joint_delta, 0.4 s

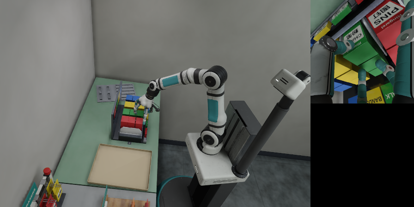R joints 47 11 120 18 36 -49, 435 -337 164, 30 -6 -95, 93 -19 31, 57, tips 0 -37 147, 102 -33 138, 22 29 147, -22 29 147, -109 -35 133. Torso joints 683. Base. Camera 654 774 1228, -21 -73 -65, -98 16 13

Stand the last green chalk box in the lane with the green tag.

R513435497480569516501i510497492m500500500r501500500l496498496
